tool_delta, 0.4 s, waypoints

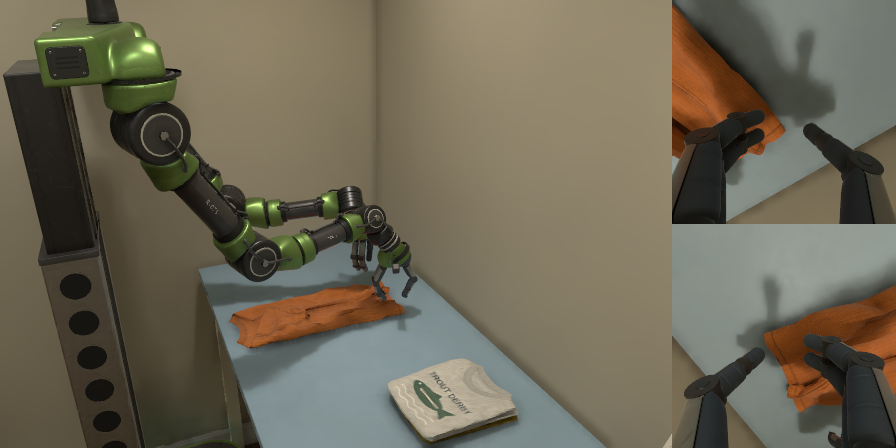R 134 823 1420, 0 100 0, -100 0 -6, 42, tips 0 -30 146, 12 29 146, -12 30 147. L 63 816 1603, 6 100 2, 41 -5 91, 42, tips 0 30 146, 12 -29 147, -12 -29 147. Base. Camera 1693, -1 39 92, 100 3 0

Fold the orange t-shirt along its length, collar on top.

R489496504500500477499t500500500i500500500m500500500 L472486508505503560500t500500500i500500500m500500500 B500500500
